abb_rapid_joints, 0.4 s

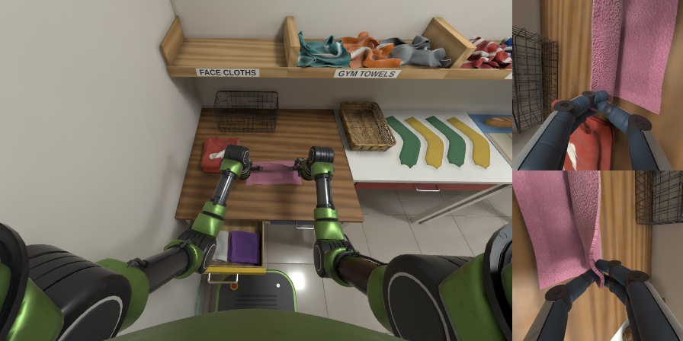R joints 2 11 91 7 -100 -6, 633 -207 853, 67 14 -73, 73 -2 68, 0, tips 0 -4 146, 12 5 147, -12 5 147. L joints -18 15 86 6 -98 12, 633 36 854, 66 -16 -74, -74 2 -67, 0, tips 0 2 143, 12 6 144, -12 -4 147. Torso joints 647. Base. Head 0 57. Camera 104 -1 1639, 54 0 -84, 0 -100 0
T_ROB_R: MoveAbsJ [2.3,11.1,91.1,7.0,-99.7,-5.7], vmax, fine, tool0;
T_ROB_R: g_MoveTo 0.0;
T_ROB_R: Set_thumb [0.0,-4.1,146.0];
T_ROB_R: Set_index [11.5,5.5,147.1];
T_ROB_R: Set_middle [-11.5,5.5,147.4];
T_ROB_L: MoveAbsJ [-18.3,15.4,85.8,5.6,-97.5,12.4], vmax, fine, tool0;
T_ROB_L: g_MoveTo 0.0;
T_ROB_L: Set_thumb [0.0,2.2,143.3];
T_ROB_L: Set_index [11.5,5.5,143.6];
T_ROB_L: Set_middle [-11.5,-4.1,146.8];
Set_torso [647.1];
Set_base [0.0,0.0,0.0];
Set_head [0.0,57.2];

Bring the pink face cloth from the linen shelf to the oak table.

T_ROB_R: MoveAbsJ [2.3,5.8,92.9,6.9,-96.3,-6.1], vmax, fine, tool0;
T_ROB_R: Set_thumb [0.0,28.3,123.0];
T_ROB_R: Set_index [11.5,-20.3,132.1];
T_ROB_R: Set_middle [-11.5,-20.9,131.6];
T_ROB_L: MoveAbsJ [-19.5,10.1,88.0,5.6,-94.4,13.4], vmax, fine, tool0;
T_ROB_L: Set_thumb [0.0,-23.2,125.8];
T_ROB_L: Set_index [11.5,22.6,132.6];
T_ROB_L: Set_middle [-11.5,20.9,132.0];
Set_base [0.1,0.0,0.0];
